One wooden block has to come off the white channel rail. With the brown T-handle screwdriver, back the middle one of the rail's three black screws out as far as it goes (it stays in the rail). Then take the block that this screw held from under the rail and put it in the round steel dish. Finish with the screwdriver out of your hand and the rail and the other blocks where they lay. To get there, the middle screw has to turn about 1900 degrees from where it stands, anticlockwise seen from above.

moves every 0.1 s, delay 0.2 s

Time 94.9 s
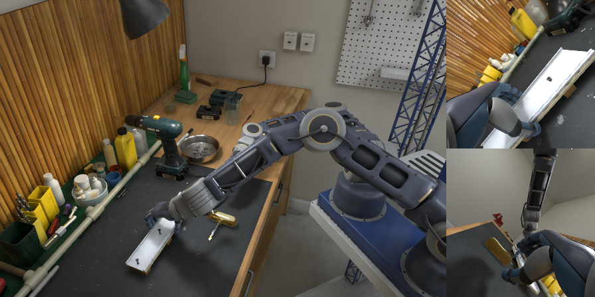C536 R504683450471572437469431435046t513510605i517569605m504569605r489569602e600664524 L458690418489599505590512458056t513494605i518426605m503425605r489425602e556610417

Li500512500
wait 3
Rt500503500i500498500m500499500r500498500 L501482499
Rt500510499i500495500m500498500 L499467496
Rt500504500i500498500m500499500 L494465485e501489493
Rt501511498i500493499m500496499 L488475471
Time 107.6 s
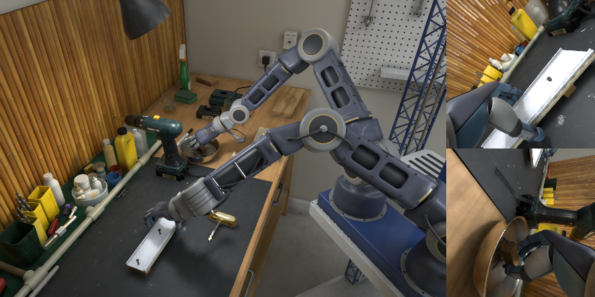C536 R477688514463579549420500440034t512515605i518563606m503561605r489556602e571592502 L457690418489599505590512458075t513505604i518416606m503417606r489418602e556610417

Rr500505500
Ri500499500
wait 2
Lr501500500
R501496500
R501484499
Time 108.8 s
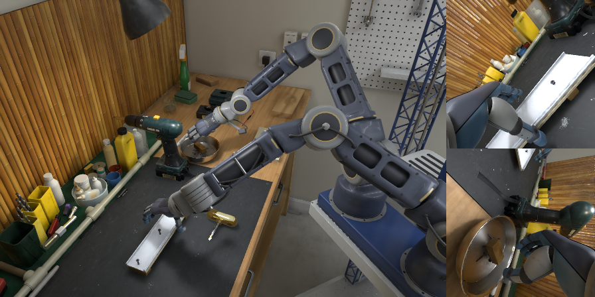C536 R478676514463579549420500440040t512512605i518566605m503566605r489566602e576588500 L457685418489599506590512458080t513508604i518415606m503414605r490414602e556608417

R524468501 L519456495
R524470502 L524460494
R521475502 L523466494
R516480502e521495495 L519473495
R509489500e510495495 L511485498
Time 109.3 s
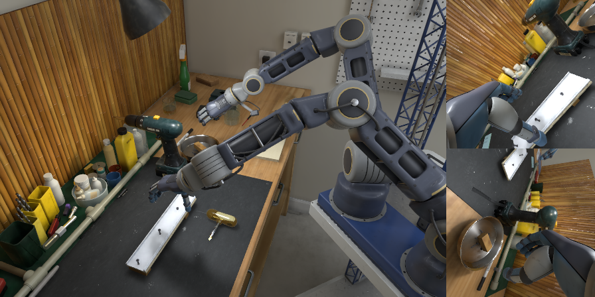C536 R488659515463579549420500440040t512512605i518566605m503566605r489566602e594582498 L466663416489599506590513458080t513508604i518415606m503414605r490414602e567593416

R504496499
hold
hold
hold
hold
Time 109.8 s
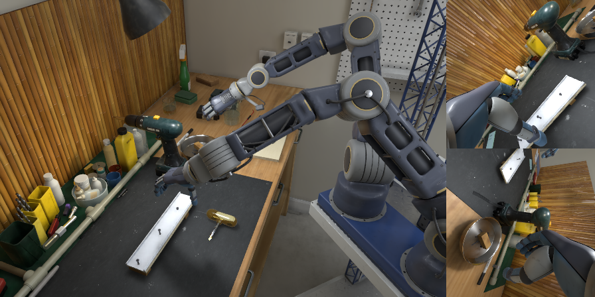C536 R491656515463579549420500440040t512512605i518566605m503566605r489566602e599580497 L469658415489599506590512458080t513508604i518415606m503414605r490414602e572588415

hold
hold
hold
hold
hold
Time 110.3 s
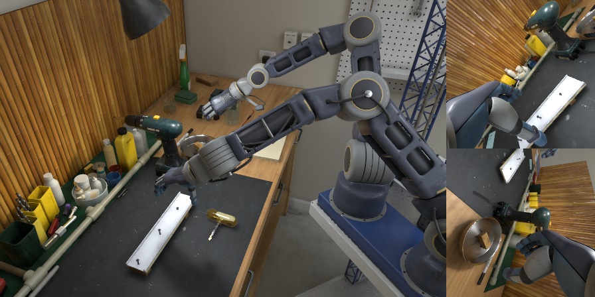C536 R491656515463579549420500440040t512512605i518566605m503566605r489566602e599580497 L469658415489599505590512458080t513508604i518415606m503414605r490414602e572588415

done
